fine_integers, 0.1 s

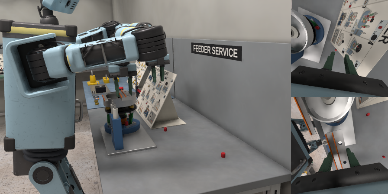R 276 -65 238, -1 0 -100, 100 -2 -1, 43. L 482 116 245, 0 0 -100, 99 15 0, 31. Base. Camera 101 -1165 494, 23 94 -24, 97 -25 -6
27616,-6495,23768,-22342,-21973,74,4279,48236,11569,24479,-20509,-23760,62,3082,0,0,0

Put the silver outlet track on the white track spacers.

27193,-6506,23768,-22358,-21956,72,3280,48253,11555,24481,-20510,-23759,63,3082,-1,-4,0
